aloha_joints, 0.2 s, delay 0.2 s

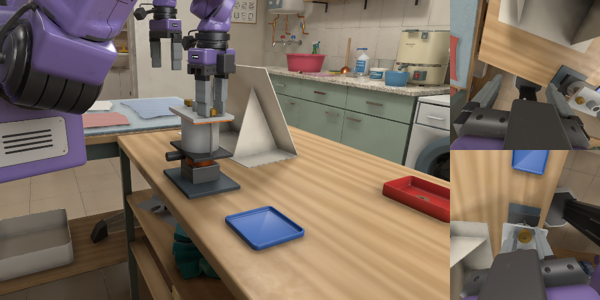R joints 162 35 32 124 -21 -78 153, 392 -177 191, 0 0 -100, -99 -12 0, 39. L joints 155 19 34 95 -4 -89 62, 490 145 259, 0 0 -100, 0 -100 0, 94. Torso joints 673. Base. Camera -65 -711 328, 65 70 -31, 74 -68 2
[2.697, 0.325, 0.598, 1.651, -0.064, -1.556, 1.074, 1.00, 2.835, 0.611, 0.566, 2.165, -0.365, -1.360, 2.678, 0.41, 0.673, 0.000, 0.000, 0.000]

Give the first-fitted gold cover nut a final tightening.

[2.699, 0.327, 0.597, 1.654, -0.065, -1.555, 1.073, 1.00, 2.856, 0.619, 0.604, 2.127, -0.300, -1.448, 2.625, 0.41, 0.672, 0.000, 0.000, 0.000]
